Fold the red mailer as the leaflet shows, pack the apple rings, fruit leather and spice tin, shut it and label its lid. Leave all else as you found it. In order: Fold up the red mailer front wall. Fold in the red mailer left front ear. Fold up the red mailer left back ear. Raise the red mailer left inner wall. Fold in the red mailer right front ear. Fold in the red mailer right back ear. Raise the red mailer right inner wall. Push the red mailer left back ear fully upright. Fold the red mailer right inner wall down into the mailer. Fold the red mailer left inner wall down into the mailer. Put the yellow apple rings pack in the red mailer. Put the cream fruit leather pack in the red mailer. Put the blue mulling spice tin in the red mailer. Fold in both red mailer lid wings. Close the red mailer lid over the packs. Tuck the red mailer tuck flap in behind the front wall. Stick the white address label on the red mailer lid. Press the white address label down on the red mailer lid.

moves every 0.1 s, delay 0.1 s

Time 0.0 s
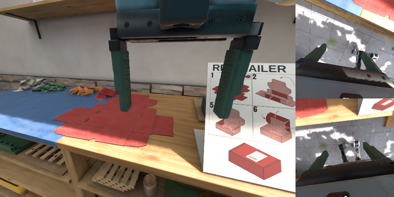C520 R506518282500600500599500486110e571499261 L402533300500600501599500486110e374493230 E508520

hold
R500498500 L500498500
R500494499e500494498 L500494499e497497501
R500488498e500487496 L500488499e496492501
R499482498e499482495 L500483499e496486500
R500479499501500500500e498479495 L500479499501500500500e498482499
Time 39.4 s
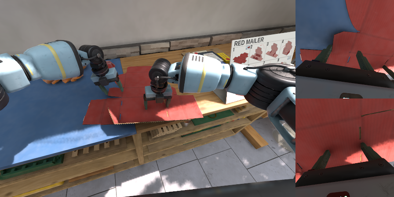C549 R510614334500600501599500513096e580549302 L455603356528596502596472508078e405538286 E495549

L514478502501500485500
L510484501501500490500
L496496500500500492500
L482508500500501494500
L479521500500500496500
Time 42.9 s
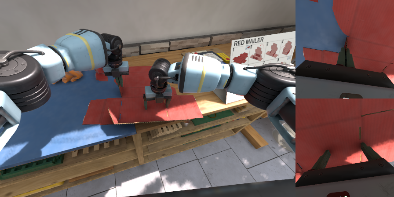C549 R509614334500600501599500513096e579549302 L462601362500600500600500508002e431537292 E495549

hold
L498499499506500502500
L498497497512500502500e467476493
L498496495515500502500
L498496494516500502500
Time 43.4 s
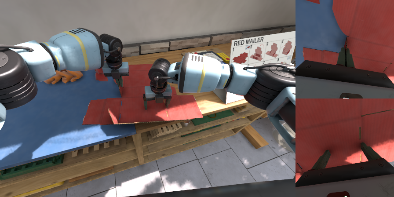C549 R509614334500600501599500513096e579549302 L462600361499599512600500508002e421530290 E495549

L498496492517500502500
L499496489517500502500
L500497483514500502500
L501499476508501501500
L503502470502501500500
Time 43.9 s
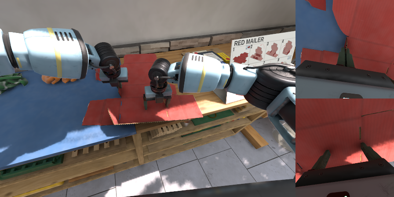C549 R509614333500600501599500515096e579549302 L461597355496591541600500510002e410519284 E495549

L505507467498502500500e491492494
L506513467e494495496
L506521468e497500499
L505525473
L504528479
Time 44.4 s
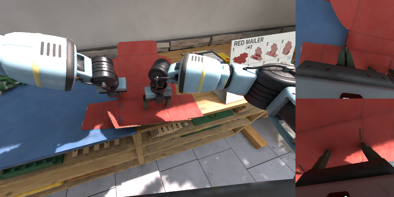C549 R509614334500600501599500516096e579549302 L462599342495589545599500510003e407515283 E495549

L503528485
L503527490
L502524495
L502519499
L501510506
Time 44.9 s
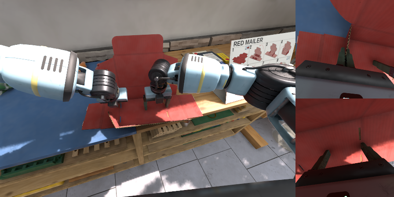C548 R509614334500600501599500516096e579549303 L463605336496590543599500510003e406518283 E495549

L501499514
L500490523
L499483530
L498483526
L498488516
